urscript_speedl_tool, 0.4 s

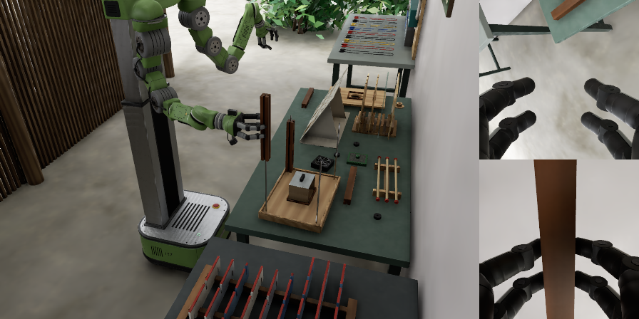R 59 690 1283, 92 0 -39, 39 0 92, 20, tips 18 -18 145, 18 18 146, -18 19 146, -18 -17 146. L 151 732 2393, 42 82 39, -60 57 -56, 46, tips 19 31 147, 18 -31 147, -18 -31 147, -18 31 147. Base. Camera 1085, -2 54 84, 100 4 0

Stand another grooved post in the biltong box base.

speedl(in_tool([0.199, -0.001, 0.001, 0.00, 0.00, 0.00]), a=5) # right
rq_move(244) # right
set_thumb([0.000, 0.000, 0.000]) # right
set_index([0.000, 0.000, 0.000]) # right
set_middle([0.000, 0.000, 0.000]) # right
set_ring([0.000, 0.000, 0.000]) # right
speedl(in_tool([0.000, 0.000, 0.000, 0.00, 0.00, 0.00]), a=5) # left
rq_move(161) # left
set_thumb([0.000, 0.000, 0.000]) # left
set_index([0.000, 0.000, 0.000]) # left
set_middle([0.000, 0.000, 0.000]) # left
set_ring([0.000, 0.000, 0.000]) # left
set_base([0.000, 0.000, 0.000])
